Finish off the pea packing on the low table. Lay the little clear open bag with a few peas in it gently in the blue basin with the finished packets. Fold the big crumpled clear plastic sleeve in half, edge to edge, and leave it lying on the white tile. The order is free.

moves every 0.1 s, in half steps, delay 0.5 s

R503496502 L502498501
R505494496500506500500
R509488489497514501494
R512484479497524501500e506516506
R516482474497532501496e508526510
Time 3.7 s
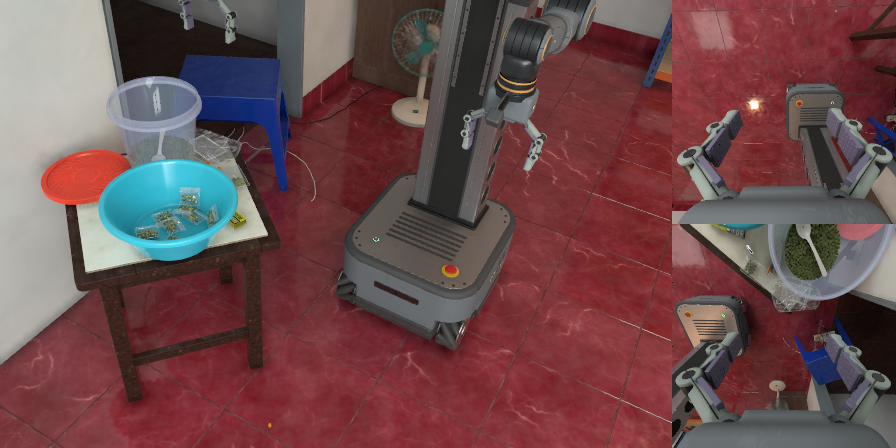C541 R435675609500600500414500550106e467567665 L582675500500600500414500550106e622634568

R515482472498540499500e517548518 L503500499
R516482474498542499500e514542511
R515484476500544500497e514540508
R514484478500544500495e513538506
R514486478500546500500
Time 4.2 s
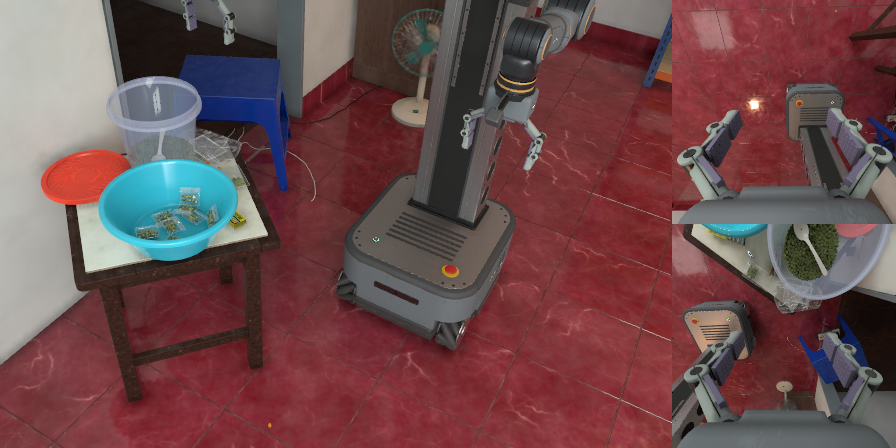C541 R437673606500600499420501561098e468569666 L582675500500600500414500550106e622634569

R511486478500546500500
R511486478499544502500
R511488481499544502496
R511488481500544500500
R510488483500546500500
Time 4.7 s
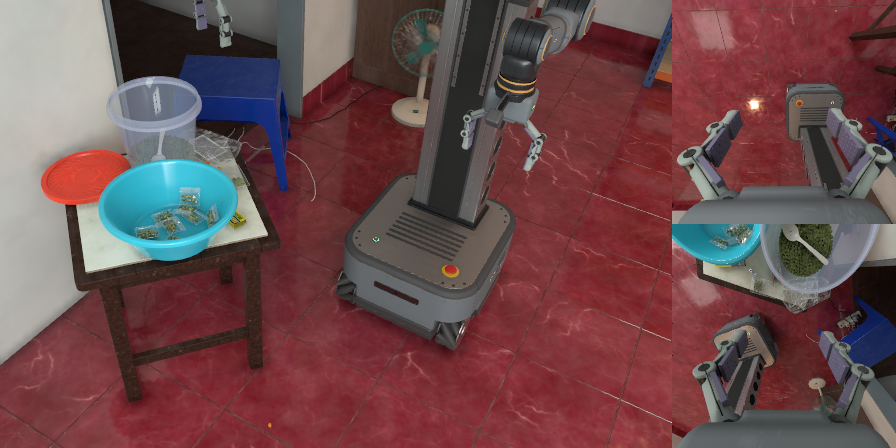C541 R439670600500600499445501583093e471578667 L582675500500600500414500550106e622634568

R510486483500544500500
R510486483500544500496
R510488483500544500500
R510488483500546500500
R510490483500546500500
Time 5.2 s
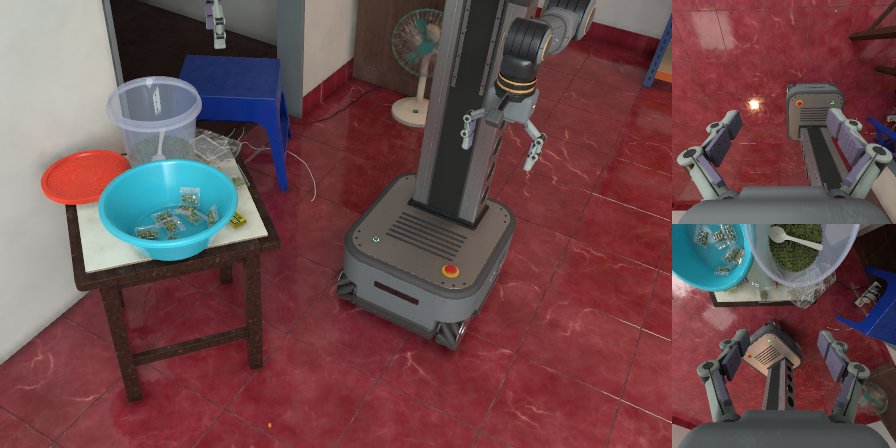C541 R441668596500600499476501597089e473585667 L582675500500600500414500550106e622634568

R510488483502544501497
R510488483502544501500
R510488483502544501500
R511488481499544502500
R511488481499544502496
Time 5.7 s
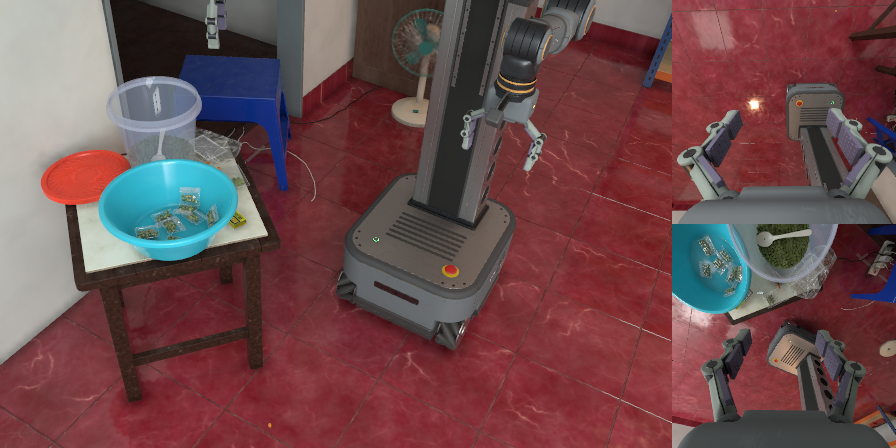C541 R443666592499600499510501599085e475591665 L582675500500600500414500550106e622634568

R510488483500546500500
R510488483500546500497
R511488481500546500500
R512486479500544500500
R511486478500544500500
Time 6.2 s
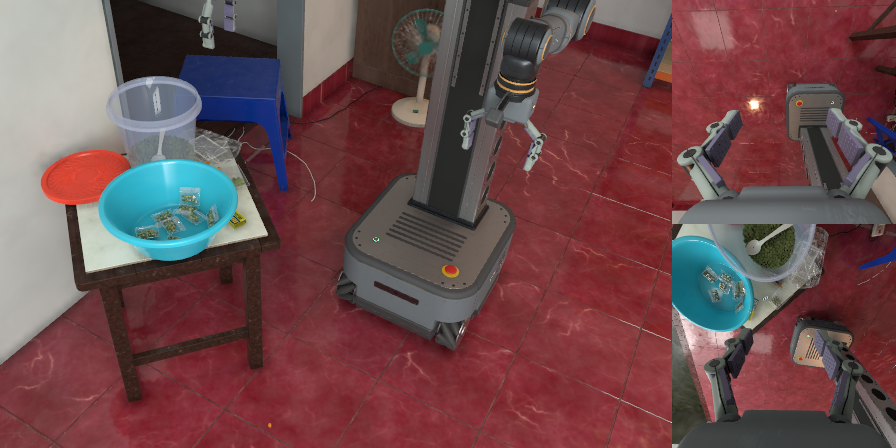C541 R445664588499600500543501590078e477598662 L582675500500600500414500550106e622634568

R512486479500544500495
R512486477500544500500
R513484475500542500500
R513484475498538499500
R514484478498532499500
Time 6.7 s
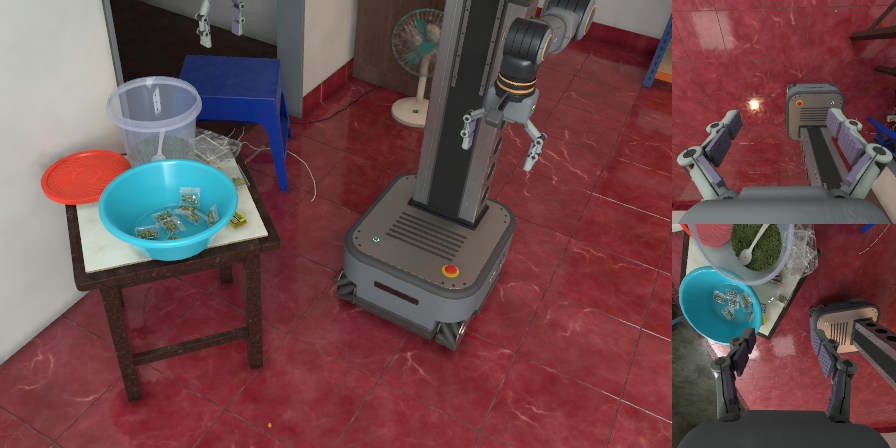C541 R447661583499600501571500571075e479604658 L582675500500600500414500550106e622634568

R509488485498522499500
R508492491499512502497
hold
hold
R502498501500500500500
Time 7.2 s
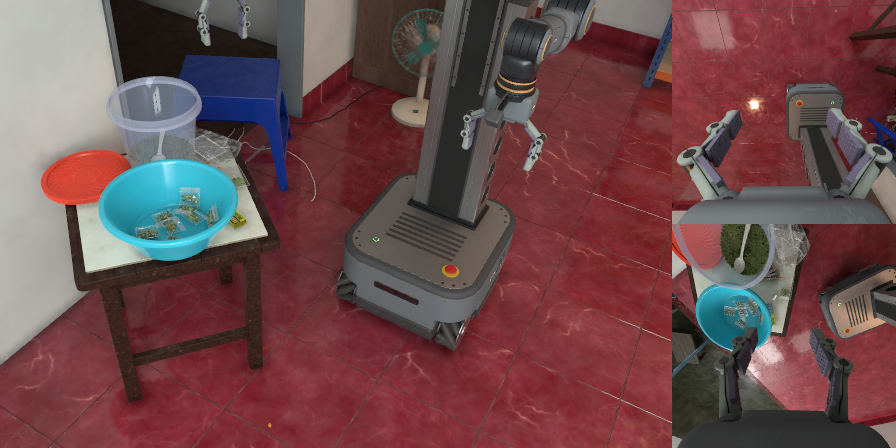C541 R449659578500600500589500546070e481609652 L582675500500600500414500550106e622634569

hold
hold
hold
hold
hold
